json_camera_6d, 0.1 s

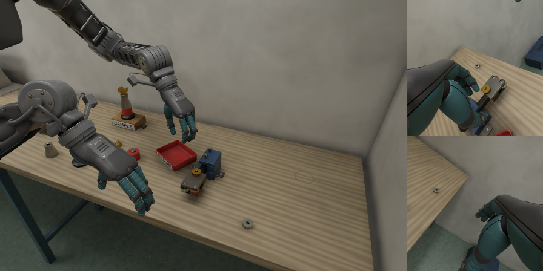R -161 117 540, 1 83 56, 92 22 -34, 96, tips 15 -12 123, 21 106 124, 4 106 125, -13 107 122. L -72 -3 779, 1 83 56, -70 -39 60, 42, tips 16 -21 124, 23 -77 125, 6 -78 124, -10 -40 65. Base. Camera 597, -1 -83 -56
{"right": {"position": [-0.161, 0.117, 0.540], "rotation": [0.400, -0.514, 0.759, 0.916, 0.216, -0.337], "gripper": 0.096, "thumb": [0.015, -0.012, 0.123], "index": [0.021, 0.106, 0.124], "middle": [0.004, 0.106, 0.125], "ring": [-0.013, 0.107, 0.122]}, "left": {"position": [-0.072, -0.003, 0.779], "rotation": [-0.712, 0.398, -0.579, -0.703, -0.390, 0.595], "gripper": 0.042, "thumb": [0.016, -0.021, 0.124], "index": [0.023, -0.077, 0.125], "middle": [0.006, -0.078, 0.124], "ring": [-0.010, -0.040, 0.065]}, "base": [0.000, 0.000, 0.000]}

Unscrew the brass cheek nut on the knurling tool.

{"right": {"position": [-0.161, 0.117, 0.540], "rotation": [0.400, -0.514, 0.759, 0.917, 0.217, -0.336], "gripper": 0.096, "thumb": [0.015, -0.012, 0.123], "index": [0.021, 0.106, 0.124], "middle": [0.004, 0.106, 0.125], "ring": [-0.013, 0.107, 0.122]}, "left": {"position": [-0.052, 0.025, 0.772], "rotation": [-0.797, 0.341, -0.498, -0.604, -0.437, 0.666], "gripper": 0.042, "thumb": [0.015, -0.018, 0.124], "index": [0.024, -0.075, 0.125], "middle": [0.006, -0.076, 0.125], "ring": [-0.010, -0.041, 0.066]}, "base": [0.000, 0.000, 0.000]}
